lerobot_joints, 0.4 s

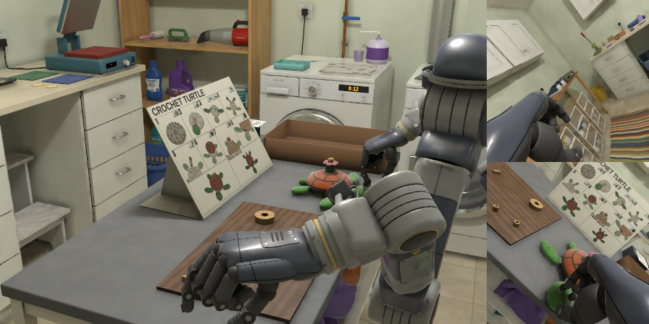R joints 53 -3 -42 127 22 -90 -31, 389 -176 65, 6 3 -100, 90 43 7, 14, tips 15 26 124, 15 67 125, 7 43 74, -10 40 66, -22 39 60. L joints 93 35 9 102 47 -90 -38, 178 680 225, 36 34 -87, -64 -59 -50, 27, tips 15 -18 124, 15 -76 125, 7 -44 74, -10 -40 66, -21 -39 60. Torso joints 554. Base. Camera -176 1064 597, 59 -73 -35, -78 -63 0
{"right_j1.pos": 53.0, "right_j2.pos": -2.8, "right_j3.pos": -41.7, "right_j4.pos": 127.0, "right_j5.pos": 21.9, "right_j6.pos": -90.5, "right_j7.pos": -30.6, "right_grip.pos": 14, "right_thumb_x.pos": 14.7, "right_thumb_y.pos": 26.3, "right_thumb_z.pos": 124.5, "right_index_x.pos": 14.9, "right_index_y.pos": 66.7, "right_index_z.pos": 124.7, "right_middle_x.pos": 6.6, "right_middle_y.pos": 43.2, "right_middle_z.pos": 73.8, "right_ring_x.pos": -9.8, "right_ring_y.pos": 40.2, "right_ring_z.pos": 66.0, "right_little_x.pos": -21.6, "right_little_y.pos": 38.6, "right_little_z.pos": 59.9, "left_j1.pos": 92.6, "left_j2.pos": 35.5, "left_j3.pos": 9.3, "left_j4.pos": 101.7, "left_j5.pos": 47.0, "left_j6.pos": -89.9, "left_j7.pos": -37.9, "left_grip.pos": 28, "left_thumb_x.pos": 15.0, "left_thumb_y.pos": -17.9, "left_thumb_z.pos": 124.2, "left_index_x.pos": 15.0, "left_index_y.pos": -75.7, "left_index_z.pos": 125.3, "left_middle_x.pos": 6.5, "left_middle_y.pos": -43.8, "left_middle_z.pos": 74.0, "left_ring_x.pos": -9.9, "left_ring_y.pos": -39.9, "left_ring_z.pos": 65.9, "left_little_x.pos": -21.0, "left_little_y.pos": -39.4, "left_little_z.pos": 59.8, "t1.pos": 553.6, "forward.pos": 0.0, "left.pos": 0.0, "turn_left.pos": 0.0}

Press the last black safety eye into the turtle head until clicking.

{"right_j1.pos": 53.3, "right_j2.pos": -4.6, "right_j3.pos": -40.8, "right_j4.pos": 124.8, "right_j5.pos": 21.2, "right_j6.pos": -88.5, "right_j7.pos": -33.2, "right_grip.pos": 15, "right_thumb_x.pos": 14.6, "right_thumb_y.pos": 25.7, "right_thumb_z.pos": 124.4, "right_index_x.pos": 14.6, "right_index_y.pos": 68.1, "right_index_z.pos": 125.1, "right_middle_x.pos": 6.6, "right_middle_y.pos": 43.3, "right_middle_z.pos": 74.0, "right_ring_x.pos": -9.8, "right_ring_y.pos": 40.1, "right_ring_z.pos": 66.0, "right_little_x.pos": -21.4, "right_little_y.pos": 38.6, "right_little_z.pos": 59.9, "left_j1.pos": 92.4, "left_j2.pos": 35.5, "left_j3.pos": 9.2, "left_j4.pos": 102.1, "left_j5.pos": 46.9, "left_j6.pos": -90.0, "left_j7.pos": -37.6, "left_grip.pos": 28, "left_thumb_x.pos": 15.2, "left_thumb_y.pos": -18.2, "left_thumb_z.pos": 124.2, "left_index_x.pos": 15.4, "left_index_y.pos": -75.1, "left_index_z.pos": 125.3, "left_middle_x.pos": 6.5, "left_middle_y.pos": -43.9, "left_middle_z.pos": 74.2, "left_ring_x.pos": -9.9, "left_ring_y.pos": -39.9, "left_ring_z.pos": 65.8, "left_little_x.pos": -21.6, "left_little_y.pos": -39.5, "left_little_z.pos": 59.3, "t1.pos": 552.8, "forward.pos": 0.0, "left.pos": 0.0, "turn_left.pos": 0.0}
